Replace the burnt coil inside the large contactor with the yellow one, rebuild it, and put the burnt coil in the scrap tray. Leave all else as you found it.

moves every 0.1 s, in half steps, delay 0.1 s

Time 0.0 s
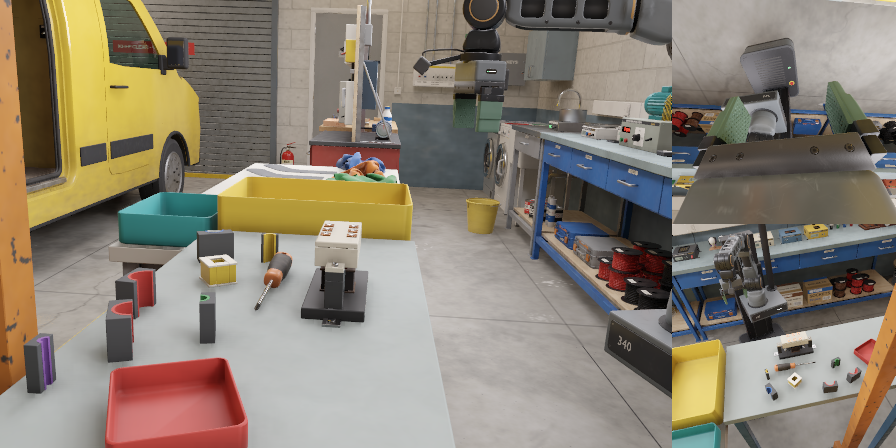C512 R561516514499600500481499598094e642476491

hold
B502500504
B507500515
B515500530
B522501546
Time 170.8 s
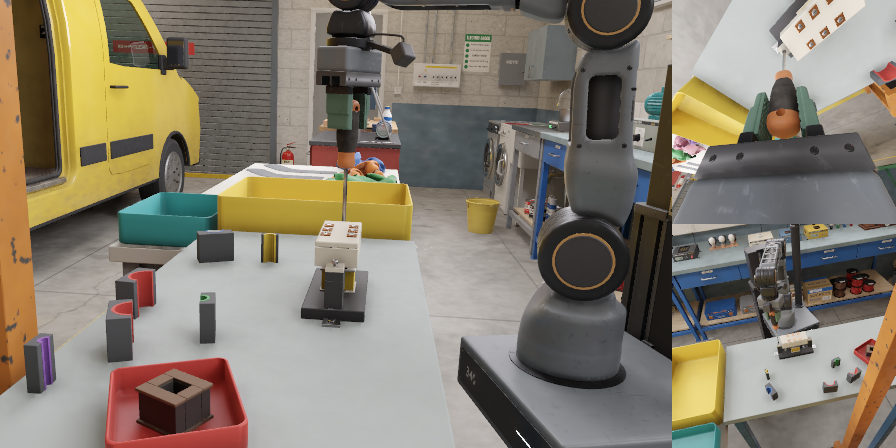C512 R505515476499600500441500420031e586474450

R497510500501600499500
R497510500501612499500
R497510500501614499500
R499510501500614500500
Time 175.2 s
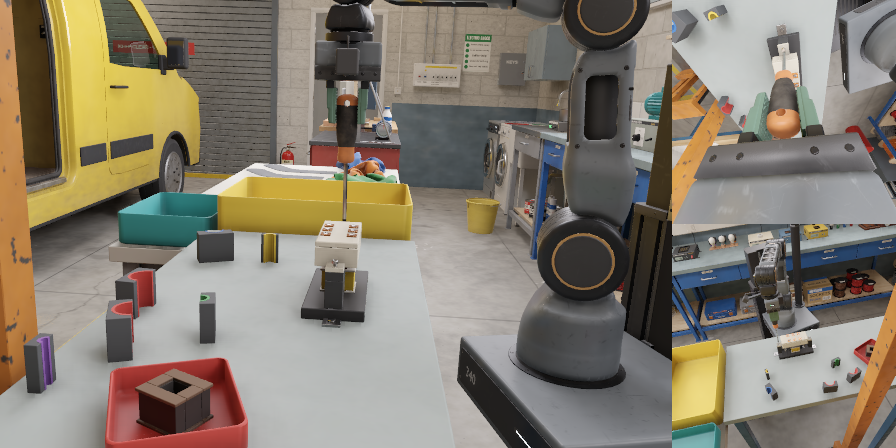C512 R505513476501600499600499505031e585474451

R500500500499386501500
R500500500500386500500
R500500500500388500500
R500498500500388500500
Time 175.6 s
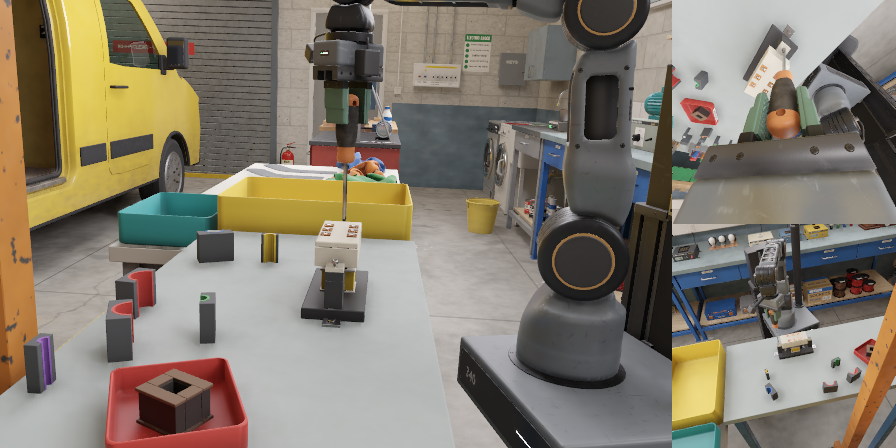C512 R505513476501600500564500577031e585474451

R500498500499388501500
R500500500499386501500
R500500500500386500500
R500500500500388500500
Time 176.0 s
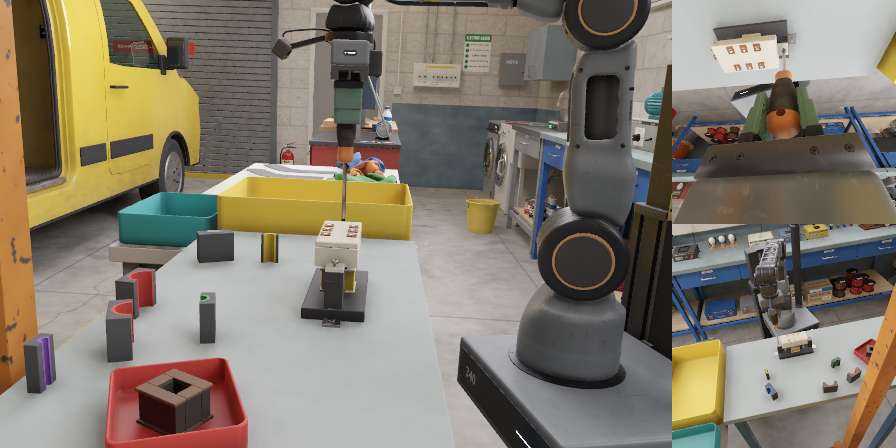C512 R505513476500600500486500599031e585474451

R500500500500388500500
R500500500500388500500
R500498500500388500500
R500500500500394500500
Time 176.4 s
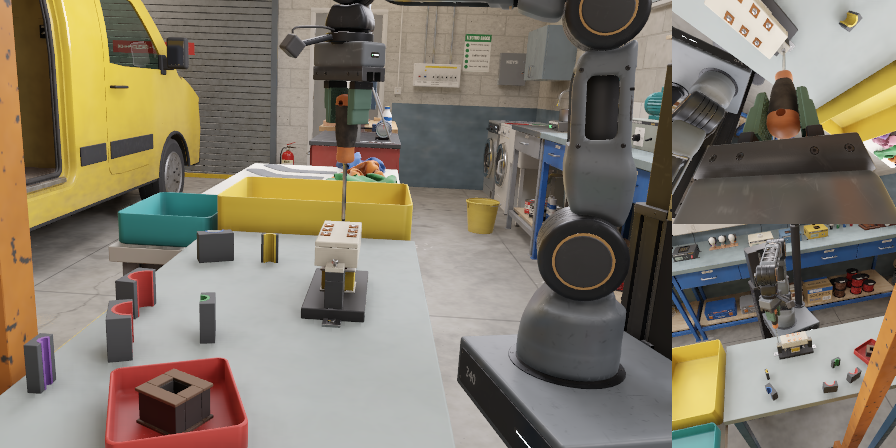C512 R505513476500600501418499557031e585474451

R500500500500410500500
R500500500500444500500
hold
hold
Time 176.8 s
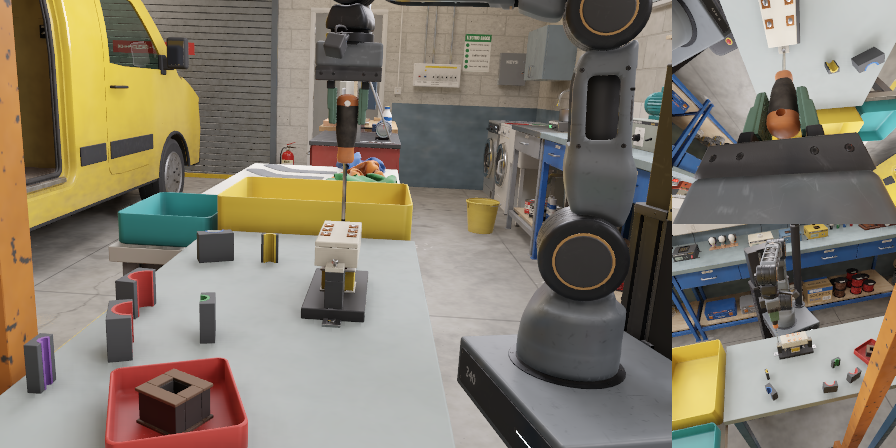C512 R505513476500600501400500498031e585474450

hold
R500510500499500499500
R500520500499506499500
R500518500500538500500
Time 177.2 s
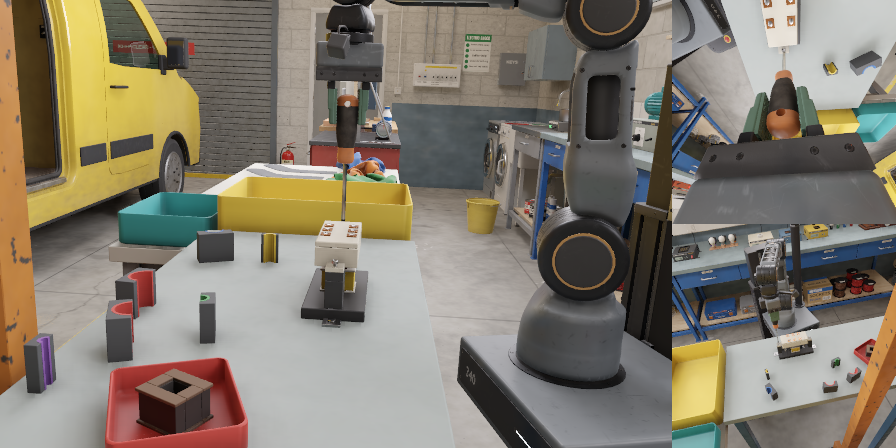C512 R505514476500600501400500497031e585474451

R500508500500572500500
R500506500500598500500
R499506501500608500500
R500506500500612500500
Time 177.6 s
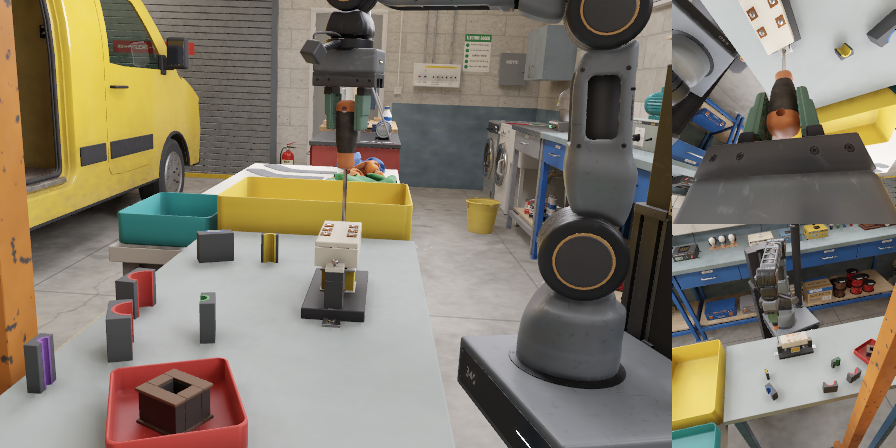C512 R505515476500600501409500541031e585474450

R499506501500614500500
R499506499501614499500
R499506499501614499500
R500506500500614500500
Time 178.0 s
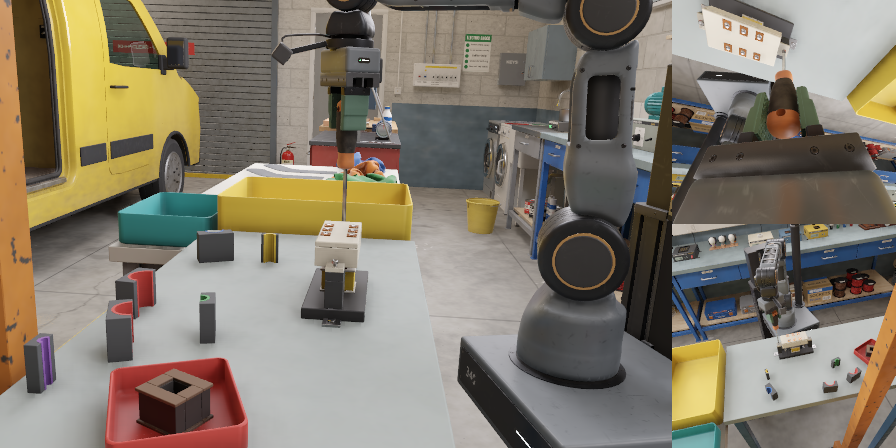C512 R505515476500600500468500595031e585474450

R499506501500614500500
R499506501500614500500
R500506500500614500500
R500506500500614500500
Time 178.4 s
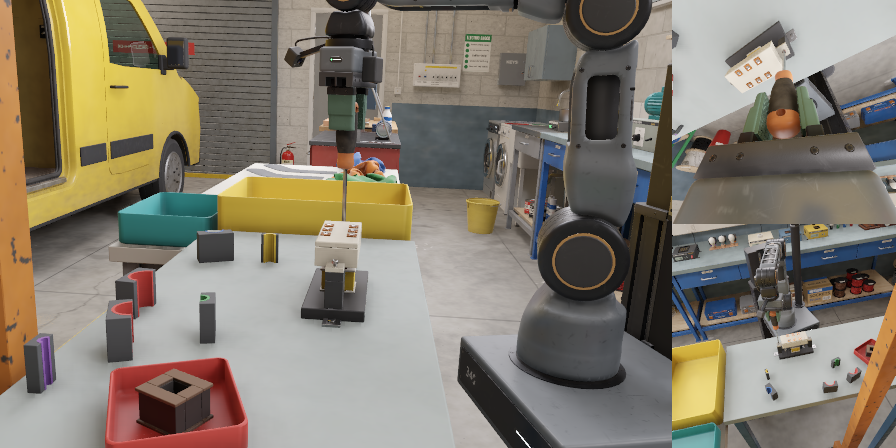C512 R505515476500600500548500588031e585474451

R500506500501616499500
R499506501500616497500
R500506500500614500500
R500506500500612500500
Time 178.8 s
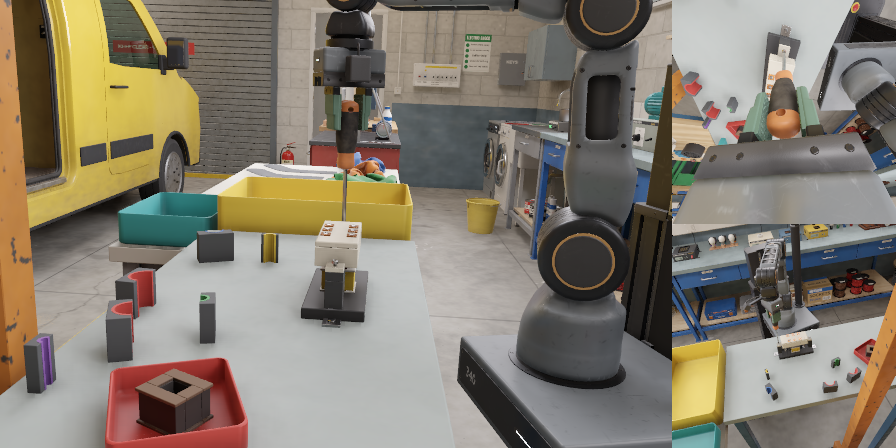C512 R505515476500600500597500524031e585474450

R500506500501614499500
R499506501500616497500
R500506500500614500500
R500506500500614500500
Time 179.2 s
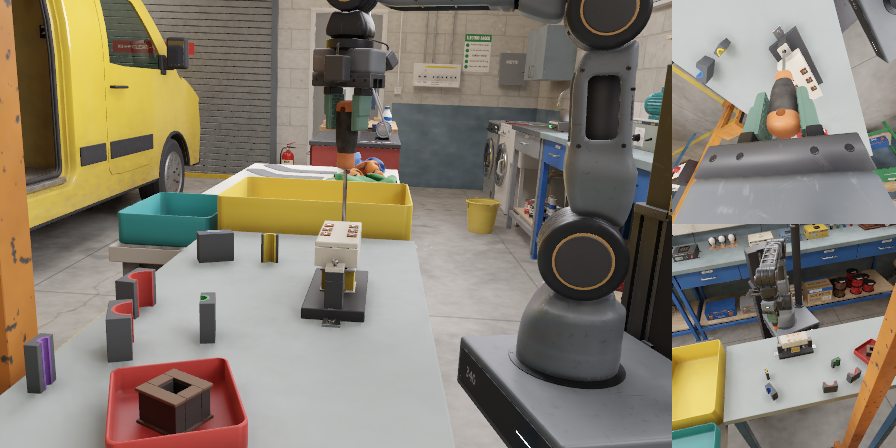C512 R505515476500600500577500436031e586474450

R500506500501612499500
R497506500500606497500
R500506500500592500500
R500506500500558500500
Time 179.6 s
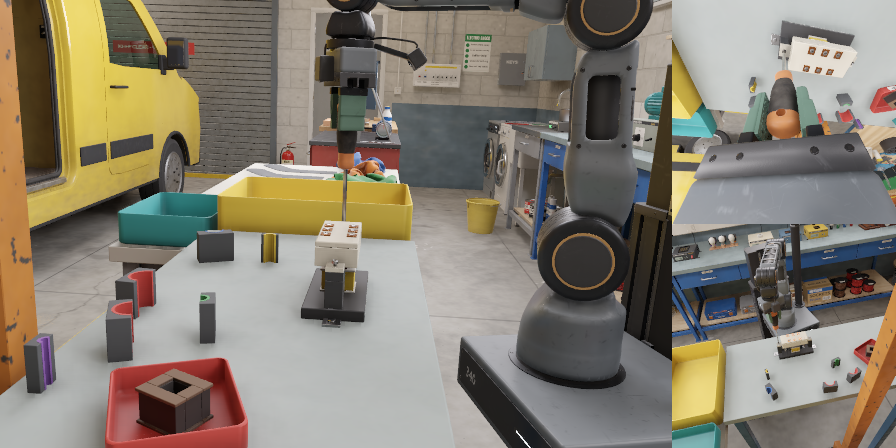C512 R505515476500600500519500402031e585474450

hold
hold
hold
R500494500
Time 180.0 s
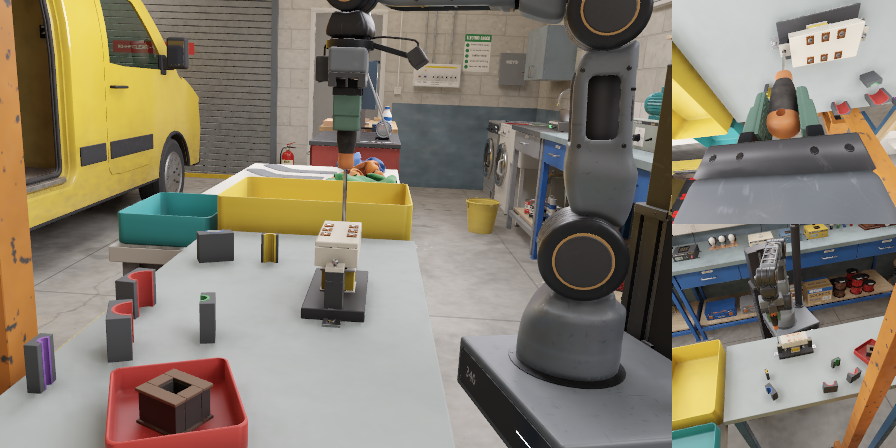C512 R505515476499600500493500400031e586474450

R500486500500494500500
R500484500500464500500
R500492500500428500500
R500498500500404500500
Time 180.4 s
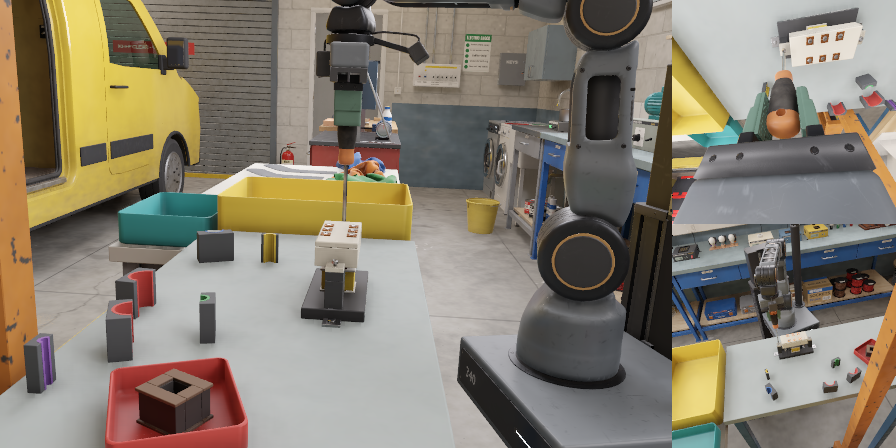C512 R505513476499600500504500400031e585474450

R500500500499392501500
R500500500499388501500
R500500500500388500500
R500500500500388500500
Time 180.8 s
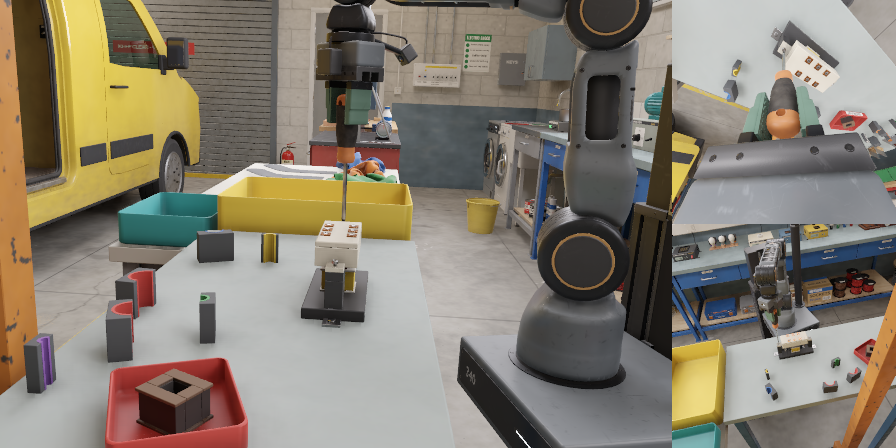C512 R505513476499600500571500430031e585474450

R500500500499388499500
R500500500499388499500
R500500500499388501500
R500500500499386501500
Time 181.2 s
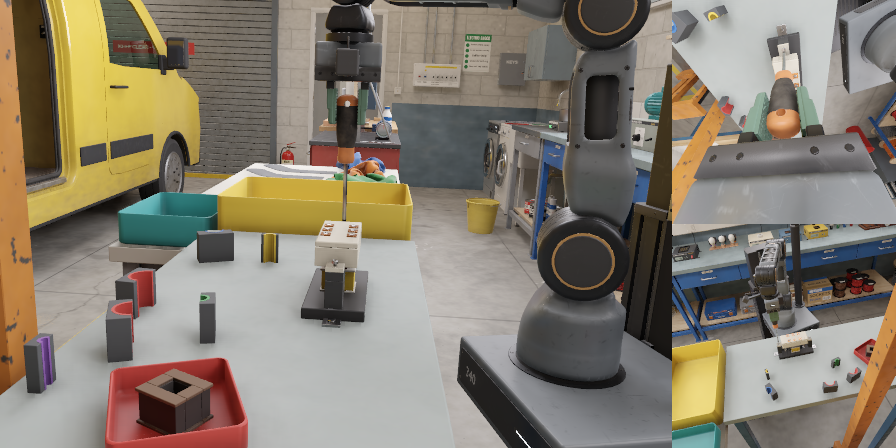C512 R505513476500600500600500505031e585474451

R500500500500386500500
R500500500500388500500
R500498500500388500500
R500498500500388500500
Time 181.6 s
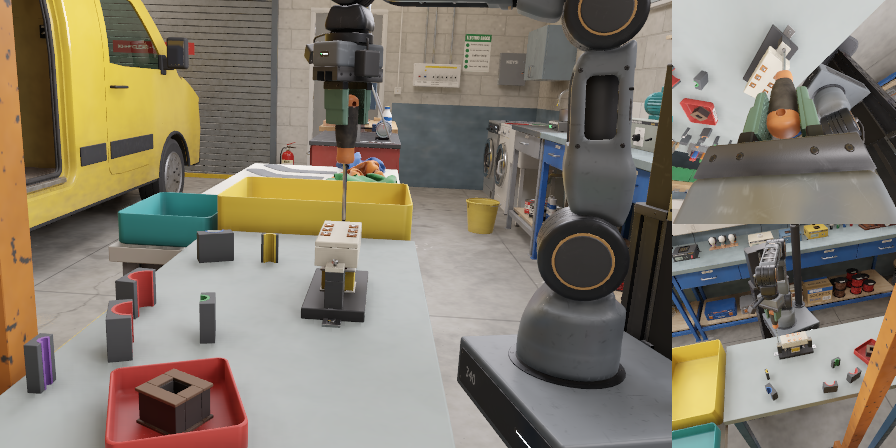C512 R505513476500600500564500577031e585474451

R500500500500386500500
R500500500497388500500
R500500500497386500500
R500500500500386500500
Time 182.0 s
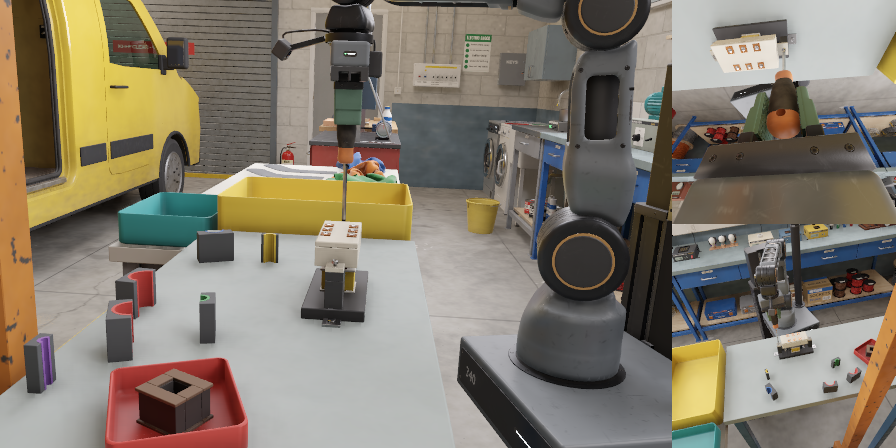C512 R505513476501600500487500599031e585474451

R500500500501388501500
R500498500499388501500
R500500500499388501500
R500500500500394500500
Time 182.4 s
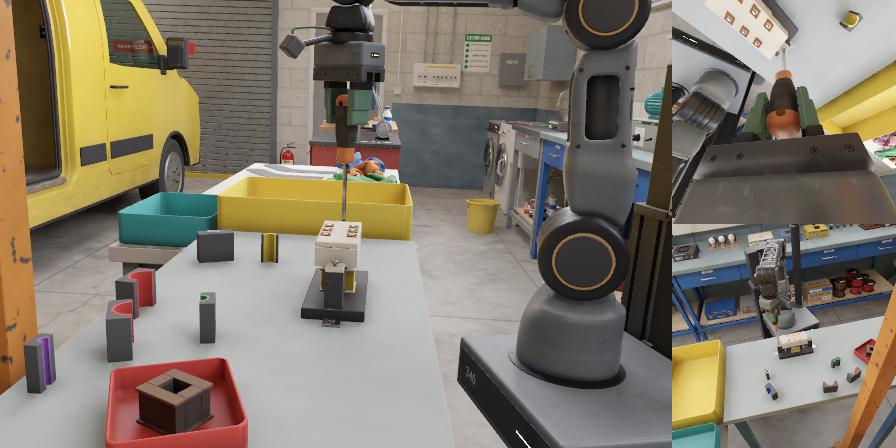C512 R505513476500600500418500557031e585474451

R500500500500408500500
R500498500500444500500
hold
hold
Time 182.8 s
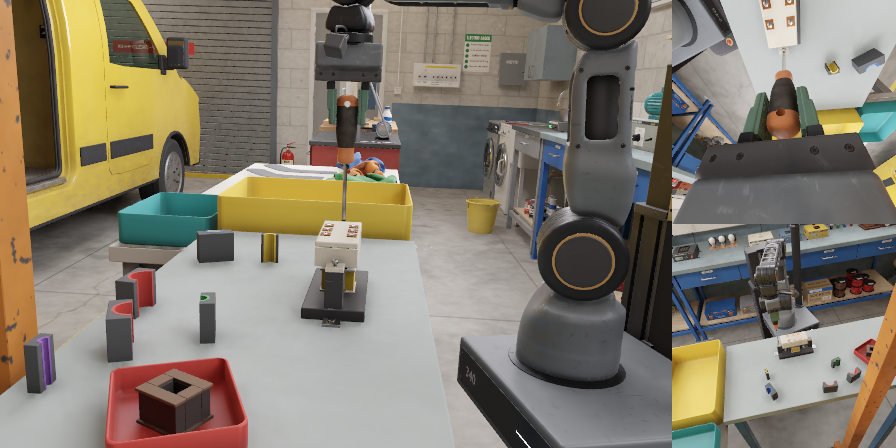C512 R505513476500600501400500498031e585474451

R500500500500500500500
hold
R500502500
R500512500
R500520500500506500500
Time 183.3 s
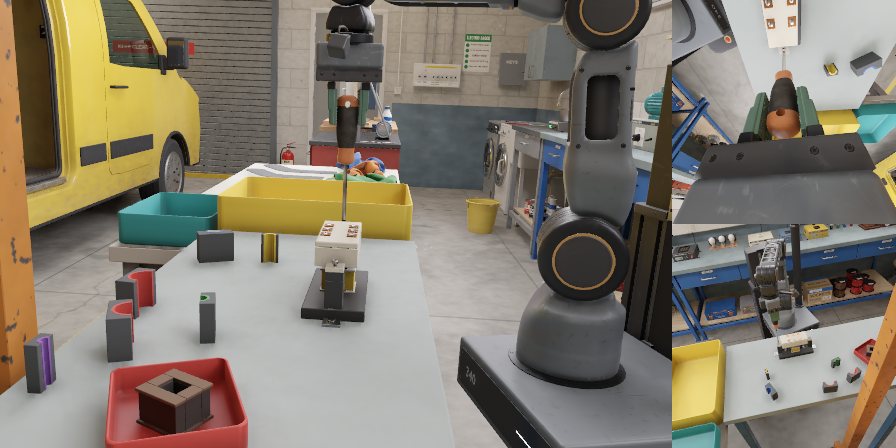C512 R505513476500600501400500497031e585474450

R499516501500538500500
R500506500500572500500
R499508501500596500500
R500508500500610500500
